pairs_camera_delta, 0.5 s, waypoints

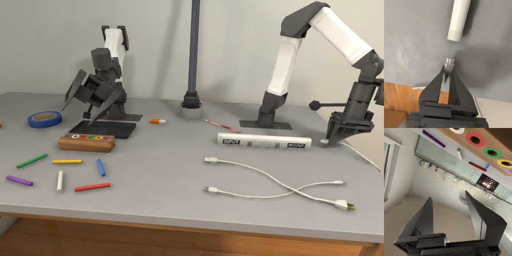R -325 -36 689, -6 59 -81, 77 54 34, 75. L 446 42 788, -10 92 38, 9 -37 92, 16. Camera 388, 2 -91 -42

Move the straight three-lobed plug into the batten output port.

L: position x=-20 y=+3 z=+0 rotation rx=+2.0 ry=+0.3 rz=-1.0 grip=-10
